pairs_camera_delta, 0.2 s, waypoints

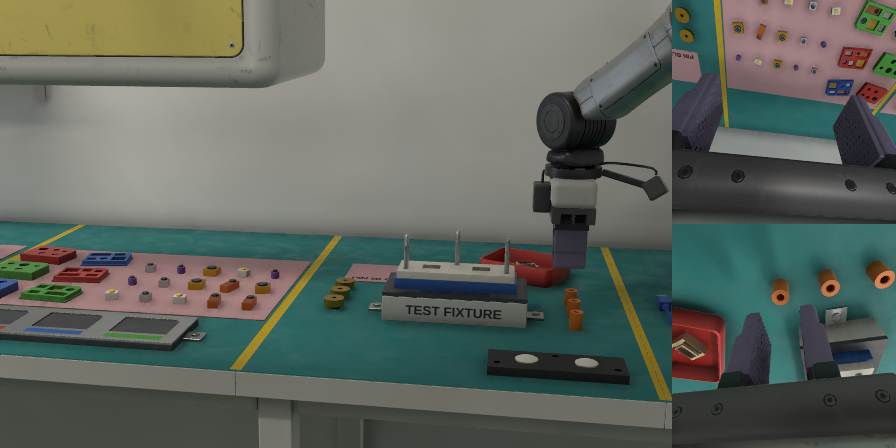R 299 40 1174, 0 98 22, -18 21 -96, 28. L -195 -185 1148, 0 98 22, -98 -4 18, 94. Base. Camera 369, 0 -97 -22

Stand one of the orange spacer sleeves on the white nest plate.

R: position x=+6 y=+23 z=+6 rotation rx=+0.2 ry=+0.0 rz=+0.3 | L: position x=+0 y=+0 z=+0 | base forward=+0 left=+1 turn_left=+0.0
